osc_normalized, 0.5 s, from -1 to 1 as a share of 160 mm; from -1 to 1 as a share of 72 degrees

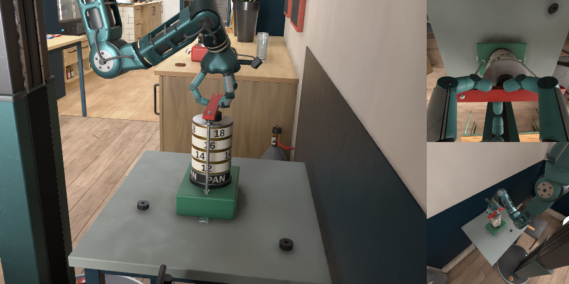R 417 2 261, 0 -1 -100, -53 -85 1, 30, tips 0 -20 133, 17 10 133, -26 15 136. Base. Camera 471 -1029 561, -6 93 -36, 100 8 4

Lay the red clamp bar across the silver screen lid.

[-0.004, 0.003, -0.074, 0.000, 0.000, 0.000, 0.80, 0.000, 0.000, 0.000, 0.000, 0.000, 0.000, 0.000, 0.000, 0.000, 0.000, 0.000, 0.000]
